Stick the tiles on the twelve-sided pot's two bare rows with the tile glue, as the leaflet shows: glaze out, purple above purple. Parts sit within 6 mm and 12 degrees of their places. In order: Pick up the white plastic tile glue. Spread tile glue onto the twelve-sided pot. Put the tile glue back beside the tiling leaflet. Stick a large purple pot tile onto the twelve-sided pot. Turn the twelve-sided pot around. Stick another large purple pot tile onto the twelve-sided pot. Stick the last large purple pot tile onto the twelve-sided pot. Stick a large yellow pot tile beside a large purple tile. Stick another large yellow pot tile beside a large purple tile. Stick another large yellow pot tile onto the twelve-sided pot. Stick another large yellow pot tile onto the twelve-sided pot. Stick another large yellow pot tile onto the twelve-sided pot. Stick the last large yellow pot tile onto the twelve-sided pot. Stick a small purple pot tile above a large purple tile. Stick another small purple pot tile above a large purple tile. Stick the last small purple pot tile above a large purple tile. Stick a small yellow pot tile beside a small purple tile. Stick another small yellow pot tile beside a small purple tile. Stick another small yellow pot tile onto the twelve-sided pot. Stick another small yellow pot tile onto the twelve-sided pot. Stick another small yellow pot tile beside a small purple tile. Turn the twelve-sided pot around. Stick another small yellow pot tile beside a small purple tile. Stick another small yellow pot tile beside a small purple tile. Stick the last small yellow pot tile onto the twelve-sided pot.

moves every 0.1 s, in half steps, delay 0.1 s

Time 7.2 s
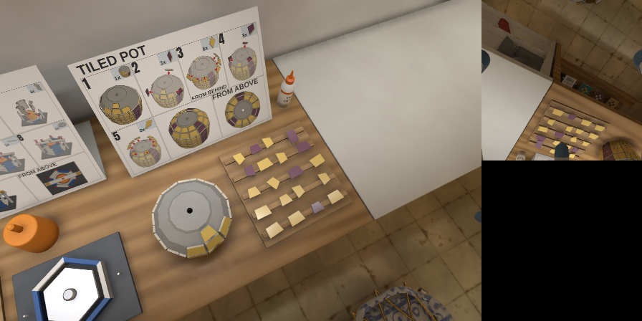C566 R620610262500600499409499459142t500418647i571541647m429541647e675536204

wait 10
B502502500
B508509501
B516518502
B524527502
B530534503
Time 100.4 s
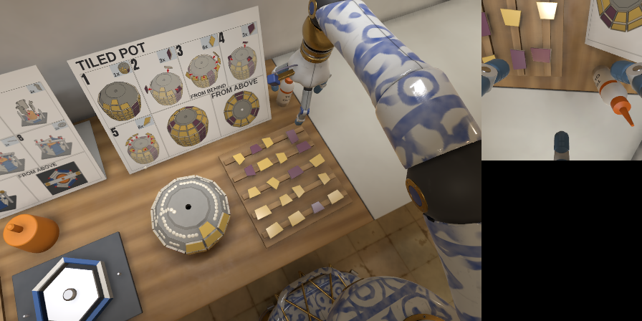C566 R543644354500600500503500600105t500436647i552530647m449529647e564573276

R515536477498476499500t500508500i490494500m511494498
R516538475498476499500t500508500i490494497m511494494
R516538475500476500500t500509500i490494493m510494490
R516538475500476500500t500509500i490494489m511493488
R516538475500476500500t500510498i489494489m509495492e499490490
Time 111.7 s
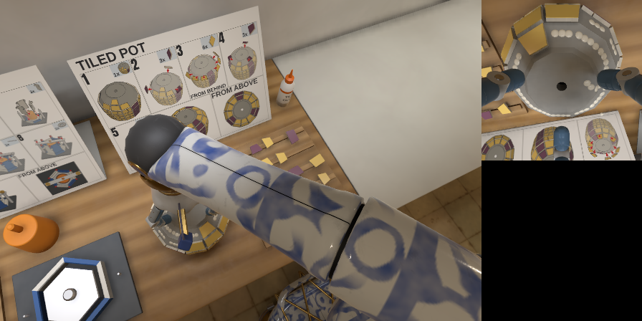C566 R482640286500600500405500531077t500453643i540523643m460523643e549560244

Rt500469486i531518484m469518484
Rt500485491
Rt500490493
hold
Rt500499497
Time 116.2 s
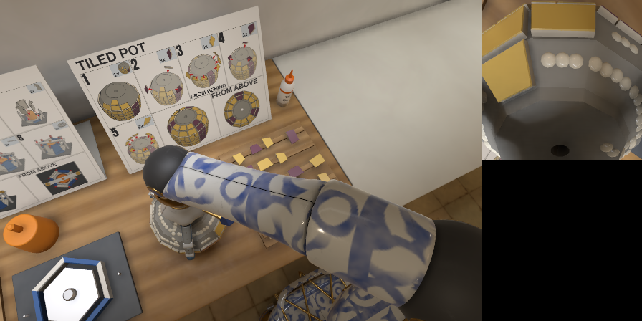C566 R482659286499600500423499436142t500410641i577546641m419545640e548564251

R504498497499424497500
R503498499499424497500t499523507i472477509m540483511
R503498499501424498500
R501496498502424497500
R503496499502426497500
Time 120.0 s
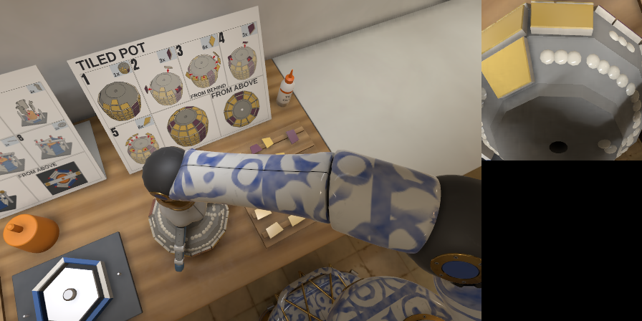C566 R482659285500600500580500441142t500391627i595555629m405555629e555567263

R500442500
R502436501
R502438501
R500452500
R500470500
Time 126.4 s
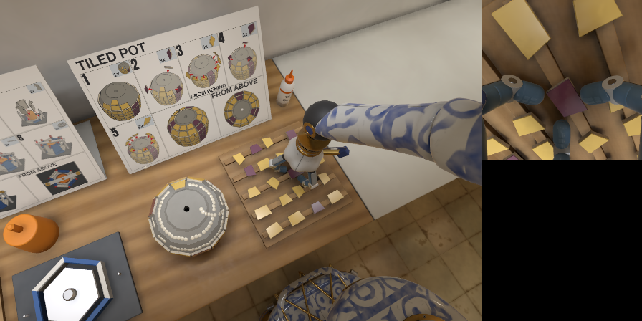C566 R546677319500600500452500412037t500474632i523514633m477513633e579558271

R500500500i496498500m504498500
Rt500502500i496498500m504498500
Rt500499499i498499499m502499499
Rt500501498i496498497m504498497
Rt500503497i493496495m507496495
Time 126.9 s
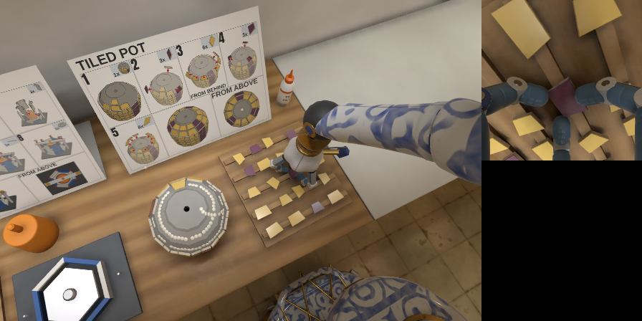C566 R546677319500600500452500412030t500477633i520511633m480511634e579558271

Rt500505497i492496495m508496495
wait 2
R500490500t500504498
R498478499500502500500
R495468497497512501500
R490464497494526503500
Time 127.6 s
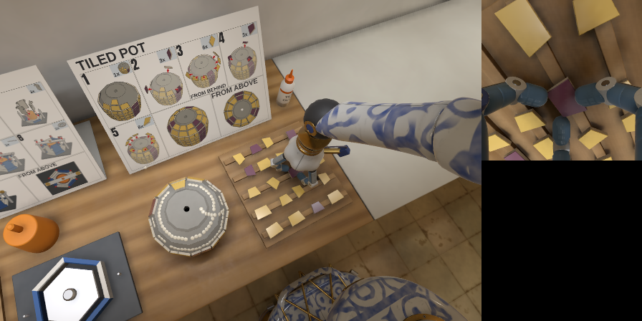C566 R546675319500600500451500413030t500477632i520511632m480511633e580557270

R483470497490546506500
R476480493485564506500
R471486491481574505500
R469486490479578504500e484508500
R471488491477580503500
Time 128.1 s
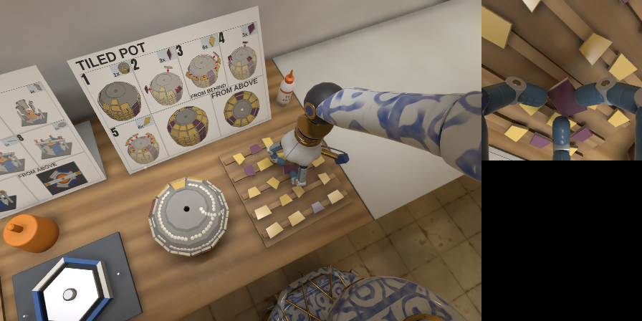C566 R541668318495600492422491439030t500477632i520511632m480511633e579557269

R468488491477578501500
R470488492474576497500
R471488491472576496500
R471488491471576495500
R469488490470576492500
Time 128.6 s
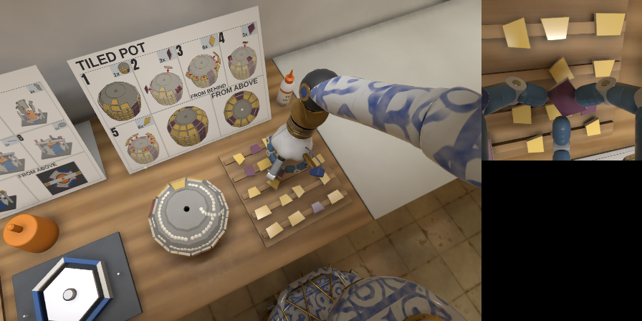C566 R532664315483596477402487517030t500477632i520511632m480511633e575560270

R471490491467576489500
R471490491466574488500
R471490491464572487500
R469488490463570484500i493496496m507495495
R469488490461570480500
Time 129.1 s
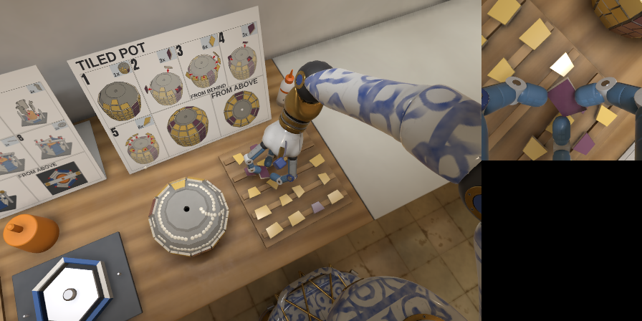C566 R524661312473590465431508572030t500477632i520511632m480511633e571564272

R469490490459568479500
R471490491457566478500
R471490491456566475500
R469490490456564473500
R469490490454562472500
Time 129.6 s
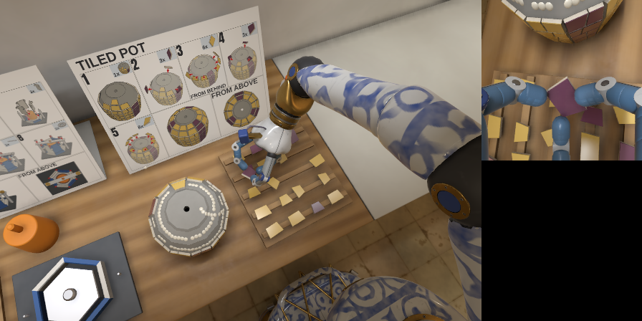C566 R515658309463579451498552585030t500476632i520510632m480511632e567569275

R469490490452560471500
R468488491451558468500
R469490490450554467500e480526507
R469490490449552464500
R469490490447552463500
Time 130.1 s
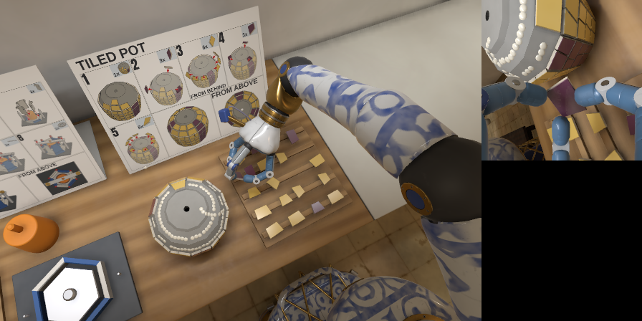C566 R507655307455568442549573547030t500476632i520510632m480511632e563575277

R471490491445550462500
R473490492448544462500
R474490490452538464500
R479492493463530472500
R487496495475520484500
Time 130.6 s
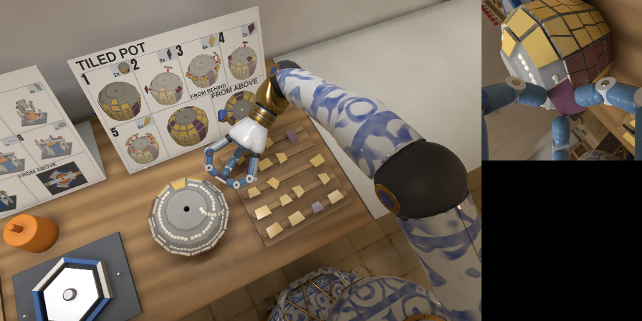C566 R498651304448552432582554479030t500476632i520510632m480511632e559582279

R495498497486510492500
R498498499
hold
hold
R497504498i494495496m506495496
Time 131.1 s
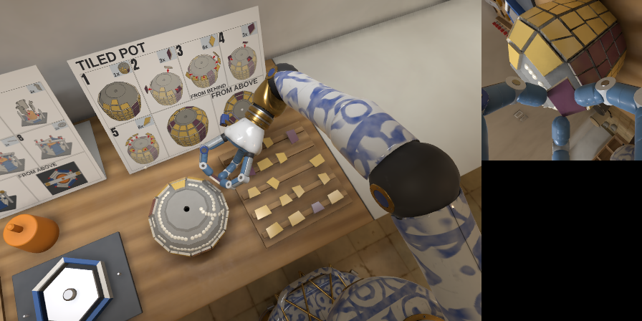C566 R496650303446548431583543465030t500476632i520510632m480511632e559583280

R492506493
R488508489497500501500
R488508489
R492506491
R495504493500502500500
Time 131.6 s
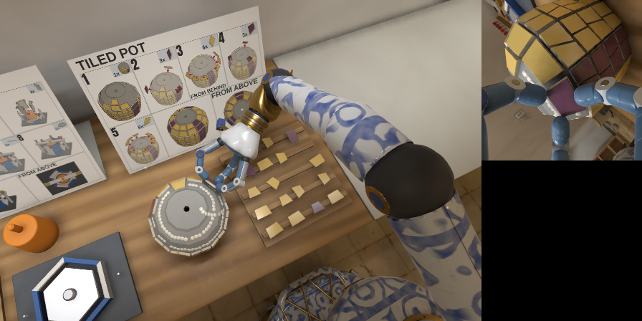C566 R494652301446547430583543465030t500476633i520510632m480510632e558584280

hold
R498500499
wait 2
Rt500504498i495496497m505496497
Rt500501499i498499499m502499499
R500500500t500499500i501500500m499500500
Rt500498500i501501500m499501500
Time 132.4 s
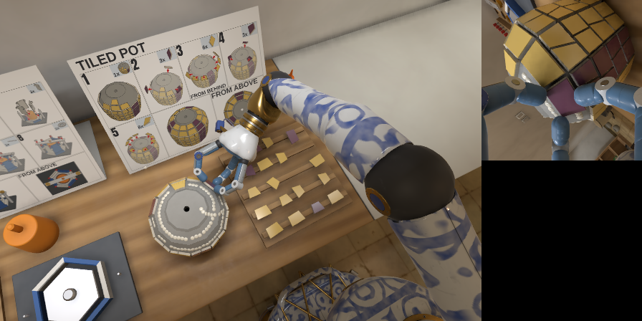C566 R493653300445547431583543464030t500476633i520510632m480510632e558584279

Rt500498500i502501500m498501500
Ri503502500m497502500
Ri502502500m498502500
hold
hold
Ri500501500m500501500
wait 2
R504496505t500501500i499500500m501500500
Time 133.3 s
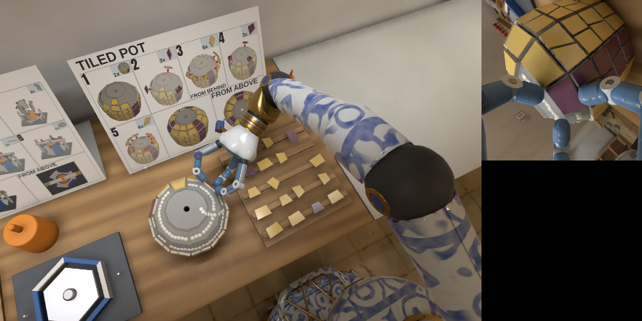C566 R493653300445547431583543464036t500473632i523513632m477513632e558584279

R510492510
R521492523504498497500
R533494535511498492500
R553502548524498486500
R571510558534498480500
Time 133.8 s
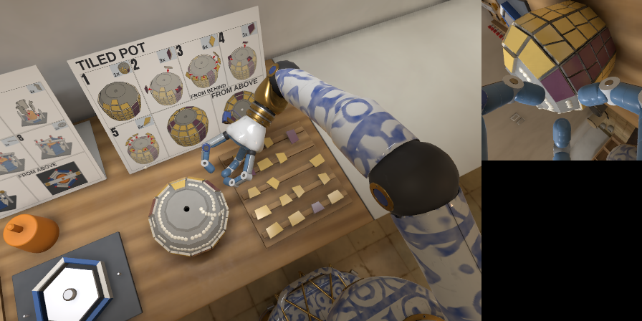C566 R499652306448553433585542467035t500474632i522513632m478513632e559584281

R579518563542496475500
R585524566546494471500e496474479
R588526568547492469500
R588528568548492467500
R588528568548494467500
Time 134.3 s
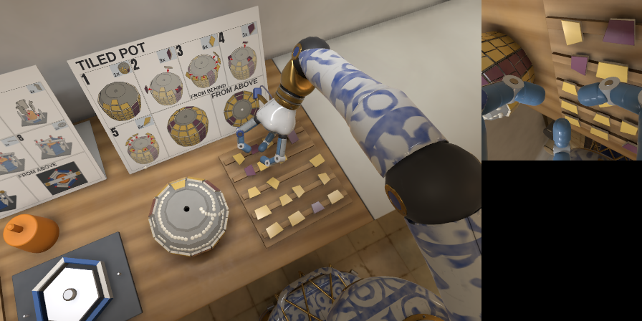C566 R521659324467585458594530485035t500474632i522513632m478513632e561577277

R585528566546492466500
R581526564544492467500
R573524557542492471500
R556518543532494476500
R535512527521496482500
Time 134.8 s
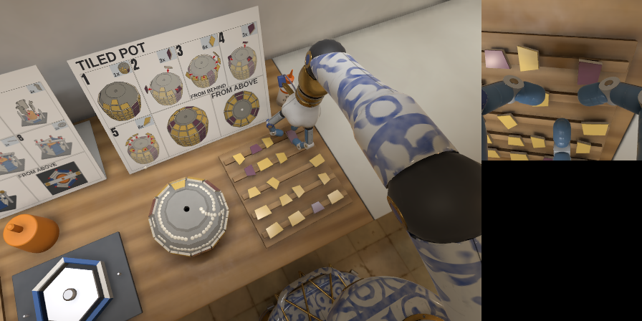C566 R544667341494600493600506498035t500474632i522513632m478513632e558573272

R515506513512498491500
hold
R502500501
hold
R500502500
R500508500
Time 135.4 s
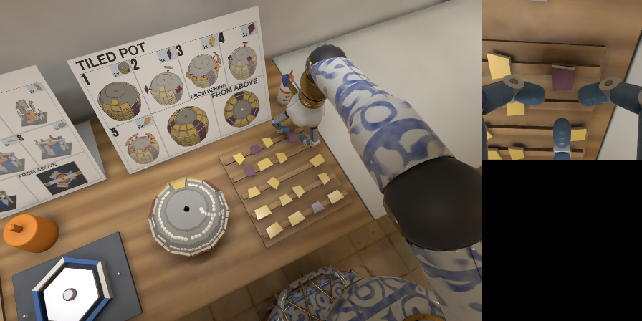C566 R547668344499600500600501500035t500474632i522513632m478513632e556573270

R500518500500502500500
R502530501499502502500
R502538501499502502500
R502532501
R500524500
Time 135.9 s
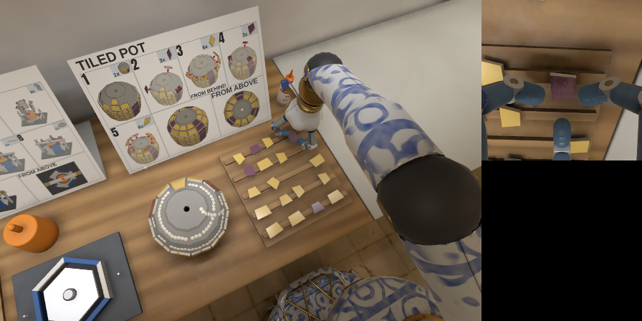C566 R547674344499600499600501498035t500474632i522513632m478513632e556575272

R500512500
hold
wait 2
R500500500
Rt500505500i496497500m504497500
R503502499
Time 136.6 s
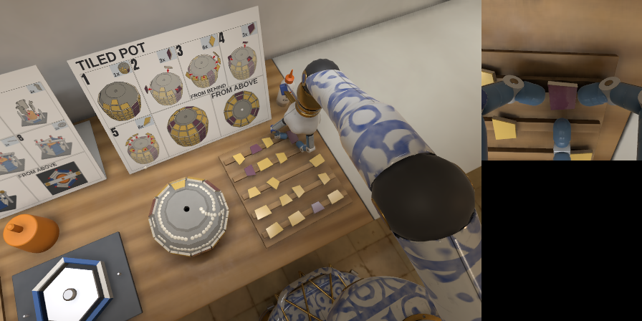C566 R547677344499600499600501498035t500474632i522513632m478513632e555577273

hold
Rt500499500i499500500m501500500
Rt500501499i497498498m502499499
Rt500503497i494496496m504498497
Rt500505497i493495495m506496496
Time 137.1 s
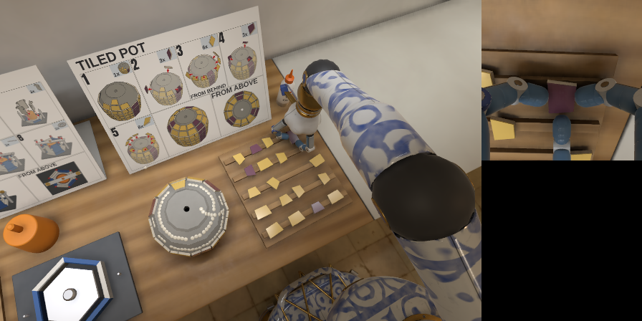C566 R548678344499600500600501498027t500477633i519511633m482510632e556577273

Ri494495496m505497497
Rt500506497i494493496m504498498
R500496500i495493497
R499494502m501499500
R497492505i496492497
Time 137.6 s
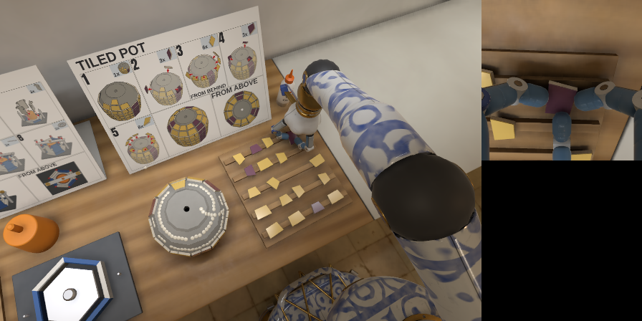C566 R548677344499600499600501498021t500478632i516513632m488507628e556577273

R496494511501500498500
R495498513
R497502510501500498500
R499502506
R499502502
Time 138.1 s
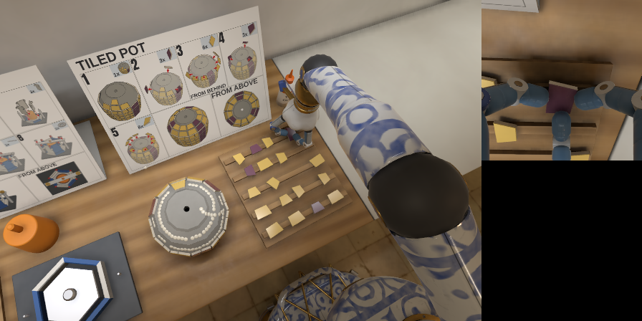C566 R547677347500600500600500498021t500478632i516513633m489506629e555578274

hold
Ri496491496
hold
Rt500503499i498495498
Rt500501500i499500500
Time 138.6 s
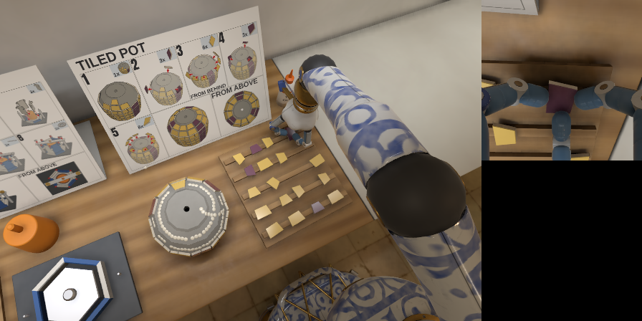C566 R546677347500600500600500498021t500478632i516512633m489506629e555579274

Rt500499500i501501500m499501500
Rt500498500m498501500
Rt500497500i503502500m497502500
Ri504501500m493504502
Ri503500500m493504503
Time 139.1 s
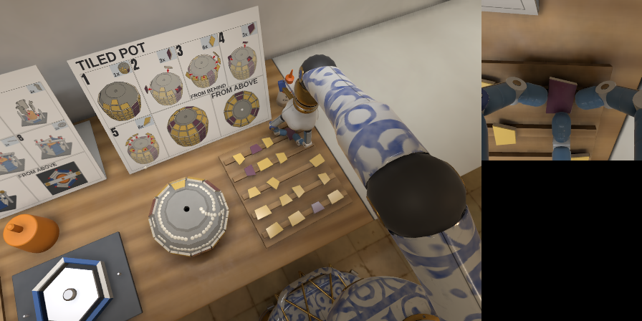C566 R546677347500600500600500498024t500476633i517513633m487507629e555579274

Ri502499500m494504503
hold
Rt500501500i501499500
Rt500501500m498501501
hold
hold
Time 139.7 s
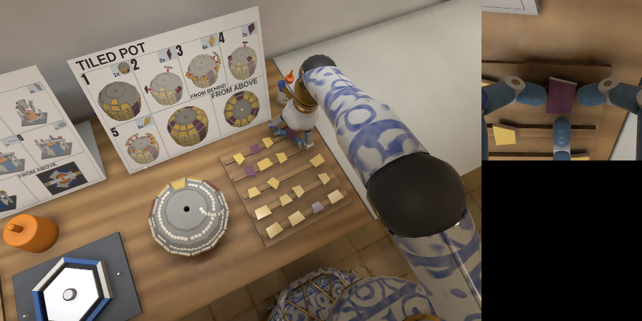C566 R546677347500600500600500498033t500476633i521512633m479512632e555579274

R500492500t500496500i504502500m496502501
R500482500500498500500
R502474501500490500500m497502500
R502470501500480500500
R503472504500466500500
R503476506498454499500
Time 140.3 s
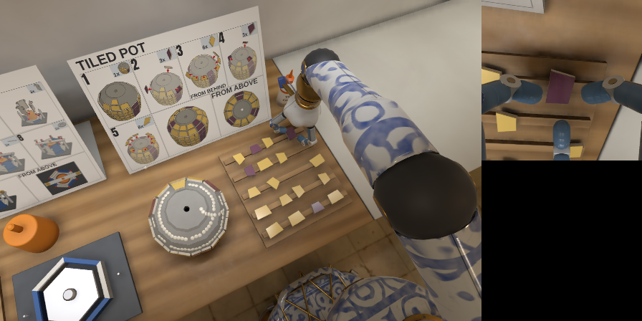C566 R547672347500600500600500506041t500472633i525514633m476514633e556576273

R503486506498458499500
R502492505500470500500
R501496503500484500500
hold
hold
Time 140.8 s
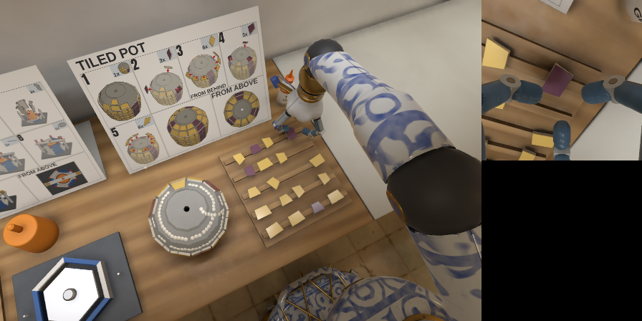C566 R547668348500600500593500536041t500472633i525514633m475514633e559575274

hold
R500508500
R498518499e490510501
R498528499
R498534499
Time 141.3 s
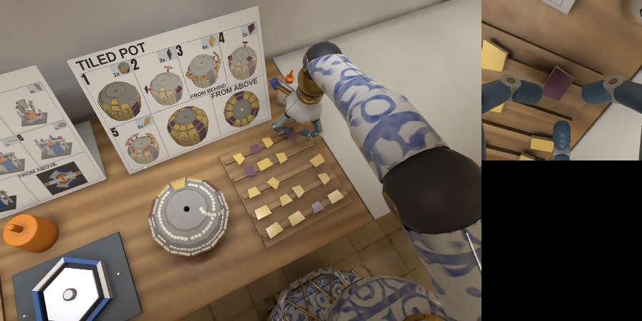C566 R547670348500600500593500536041t500472633i525514633m475514633e558576274

R500532500
R500524500
R501512498
hold
hold
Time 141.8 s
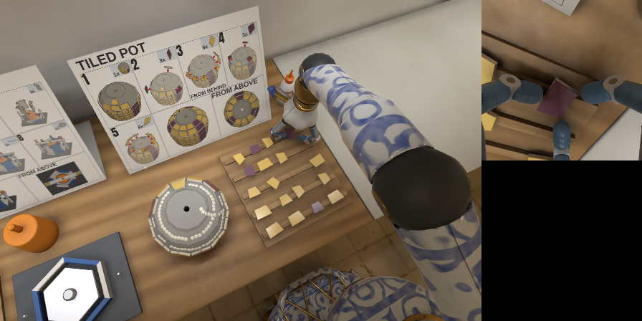C566 R547677348500600500593500536041t500472633i525514633m475514633e557579276

hold
R502500501t500505500i497498500m502498500
Rt500507500i495497500m504497500
hold
R500500500t500504500i495497500m504498500
Rt500502500i495497500m505498500
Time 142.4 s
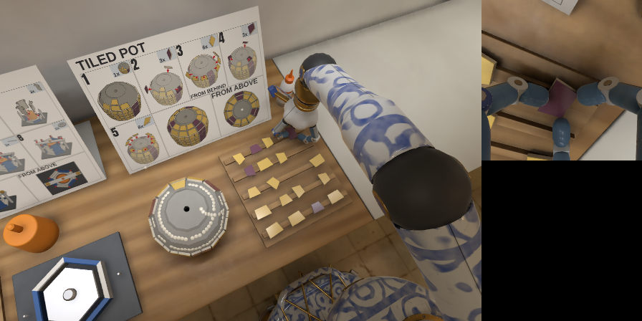C566 R547677348500600500593500536031t500478633i521512633m479512633e557579276

Rt500497500i500500499m502499500
Rt500500498i497498497m503499498
Rt500501497i495497496m505498496
Rt500503498i494497497m505498497
Rm505497497
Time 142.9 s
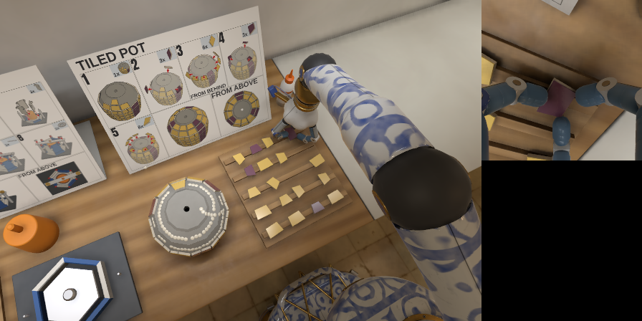C566 R547677348500600500593500536030t500477632i520511632m480511632e557579276

R500494500t500504499m505497498
R501484498i494497497
R500468488502496501500
R499452469503488502500
R496440442506478501500
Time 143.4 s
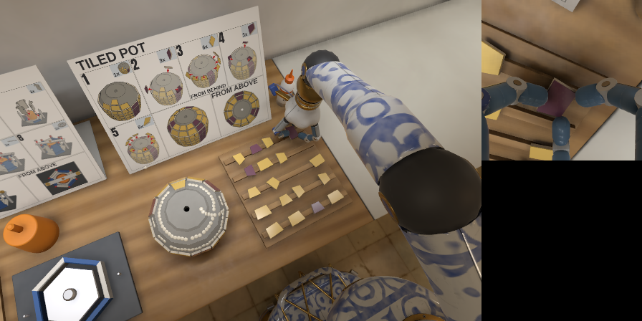C566 R547673346500600501592500538030t500477633i520512632m480511633e558576274

R493436414510466503500
R491434394512458502500t500505497i493495496m507497496
R491434385513456501500m508496496
R488438383513454498500i492495496
R486442382513454498500
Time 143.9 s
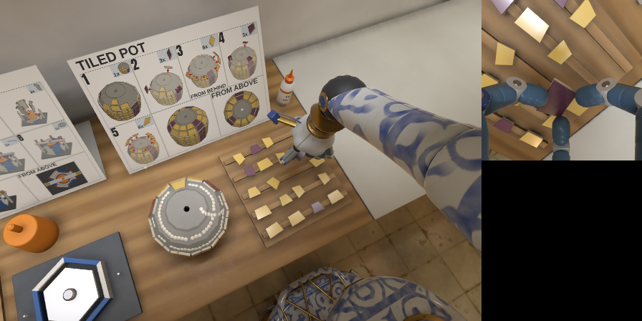C566 R545657325496599511577496564030t500477633i520512632m480511633e565552251

R480450381513454498500
R468464381514454496500
R451478383515454494500
R439492383517454494500
R430498387517456494500
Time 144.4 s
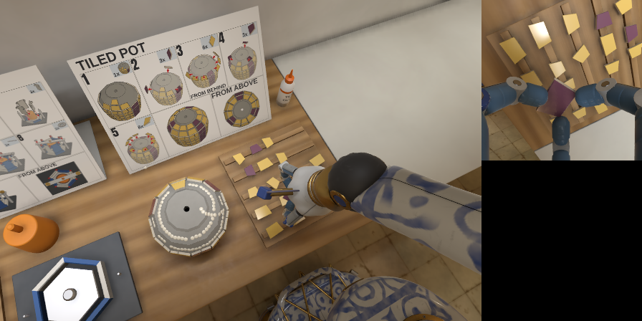C566 R536646290490597524539482590030t500477633i519512633m480511633e584538227

R421500391516456493500i494495496m507497496
R413500403520458493500i493495495m508497495
R406502418525458493500
R406508438537462496500
R409514462554468503500i492495495m508496496
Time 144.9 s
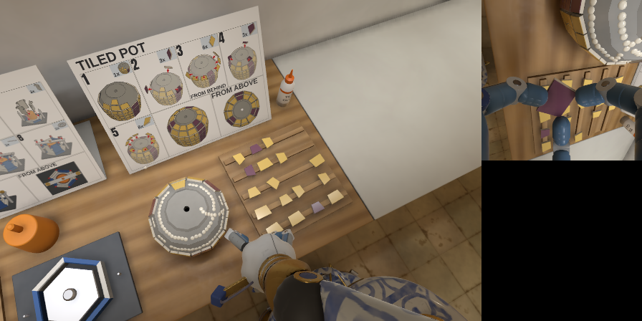C566 R513646265485591539500460592030t500477633i520511633m480511633e583538219

R414516481567472508500e413538414
R420518492572476511500e400560384
R431514496565482511500
R450510499548486509500
R473506503531492506500
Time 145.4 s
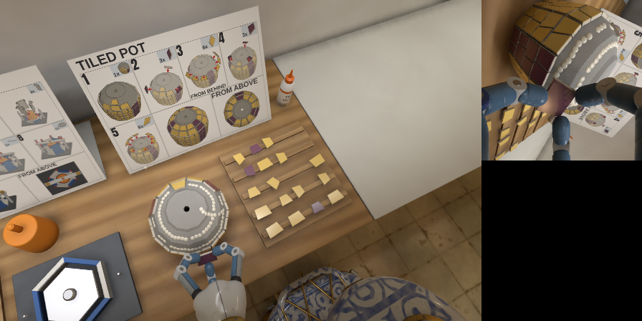C566 R494650263471560575487420559030t500477633i520511633m480511633e560550197

hold
R499498502
hold
hold
R502506508504500497500
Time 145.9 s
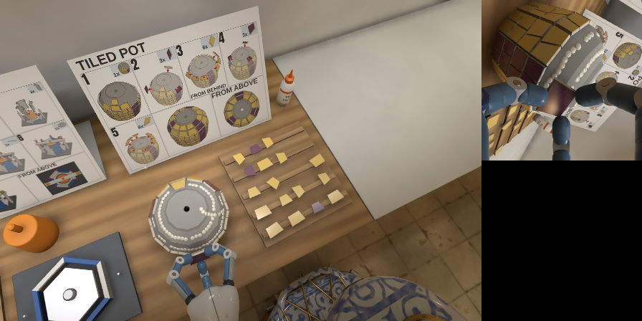C566 R490650263467548581487413547029t500477633i520511633m480511633e555555191

R501512514505500496500
R498516520505500496500
R499516522505500496500
R498512520
R498506512
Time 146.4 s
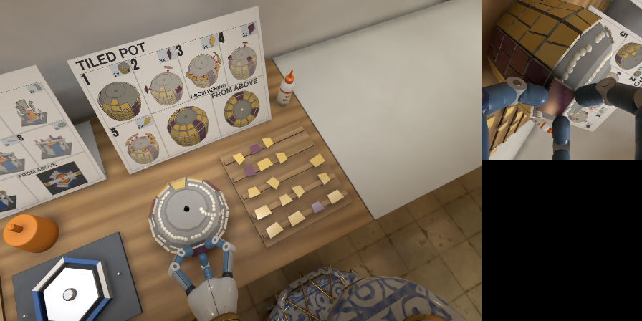C566 R490653267469546583484411544029t500477633i520511633m481511633e551559190

hold
R499500502
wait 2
Rt500503499i496497498m504498498
Rt500501500i499500500m501500500
Rt500499500i501501500m499500500
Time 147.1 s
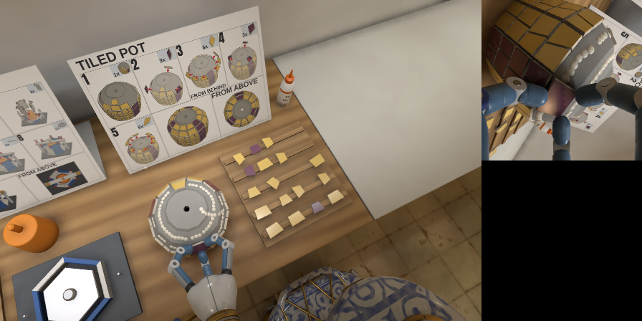C566 R490654269469546583484411543029t500477632i520511633m481511633e550560190

Rt500498500i502501500m498501500
Rt500497500i503501500m498501500
Ri502501500m498501500
Rt500497501
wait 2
Rt500498501
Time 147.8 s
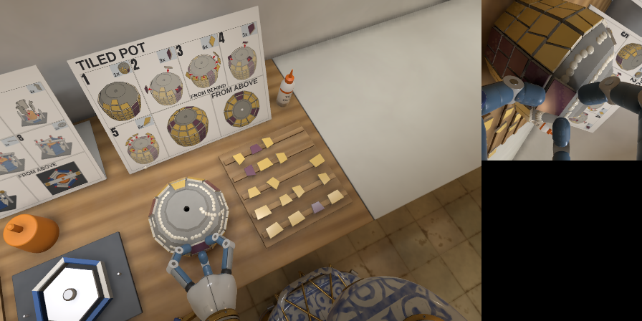C566 R490654269469546583484411543035t500474632i522513633m478512633e550560190

hold
Rt500498501
hold
R502498497t500495501i502501500m498502500
R505494491
R515484490492502498500t500498500i502501500m497502500
R525468496481504496500t500501500
R542454515463506493500t500502500
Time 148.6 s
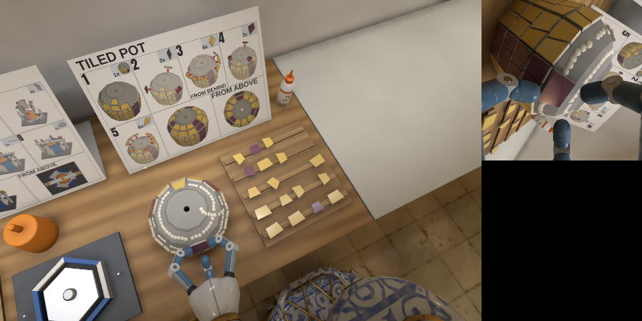C566 R491653267469548582484412545041t500469633i524514633m476514633e552557191

R555446538444512489500
R564440557433516488500
R567438568432518487500
R573444571435518489500
R580462575446520495500
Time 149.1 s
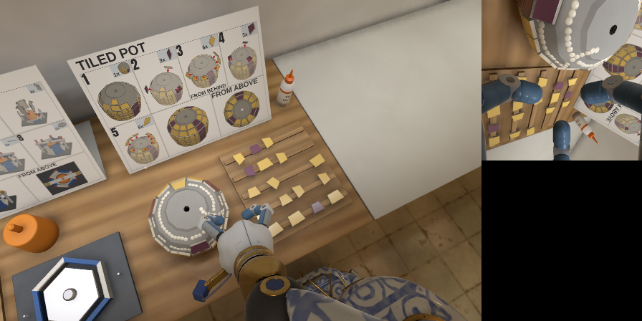C566 R508638278484586548486450585041t500471633i524514633m475514633e577539217

R590478581460522498500
R598490587473524499500
R600496591479526500500
R600502588482526499500
R595514583483526497500
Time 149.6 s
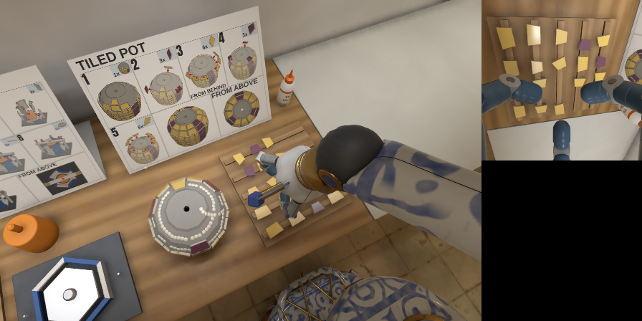C566 R532634299491597523506478597041t500471633i524514633m475514633e585538227

R586536576483526497500
R575560570486526497500
R565586560486524497500e443538569
R560600552486524497500
R555602549487524495500
